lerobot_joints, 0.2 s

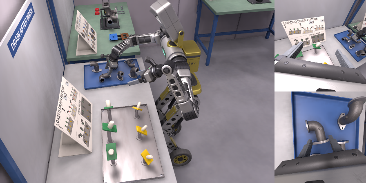R joints 67 33 -66 103 -132 100 40, 515 -154 84, 40 -15 -91, 26 -93 26, 56. L joints 5 71 56 125 -78 90 -1, 349 359 374, 79 -36 -49, -48 -87 -13, 110. Torso joints 349. Base. Camera 435 1419 1176, -7 -76 -64, -99 12 -3
{"right_j1.pos": 67.0, "right_j2.pos": 32.7, "right_j3.pos": -66.4, "right_j4.pos": 103.0, "right_j5.pos": -132.2, "right_j6.pos": 100.3, "right_j7.pos": 40.4, "right_grip.pos": 51, "left_j1.pos": 4.8, "left_j2.pos": 71.4, "left_j3.pos": 56.2, "left_j4.pos": 125.0, "left_j5.pos": -78.4, "left_j6.pos": 90.1, "left_j7.pos": -0.9, "left_grip.pos": 100, "t1.pos": 348.9, "forward.pos": 0.0, "left.pos": 0.0, "turn_left.pos": 0.0}

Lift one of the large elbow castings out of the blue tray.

{"right_j1.pos": 64.9, "right_j2.pos": 32.6, "right_j3.pos": -67.7, "right_j4.pos": 99.5, "right_j5.pos": -134.2, "right_j6.pos": 96.0, "right_j7.pos": 39.0, "right_grip.pos": 51, "left_j1.pos": 4.7, "left_j2.pos": 71.4, "left_j3.pos": 56.2, "left_j4.pos": 125.0, "left_j5.pos": -78.4, "left_j6.pos": 90.1, "left_j7.pos": -0.9, "left_grip.pos": 100, "t1.pos": 348.9, "forward.pos": 0.0, "left.pos": 0.0, "turn_left.pos": 0.0}
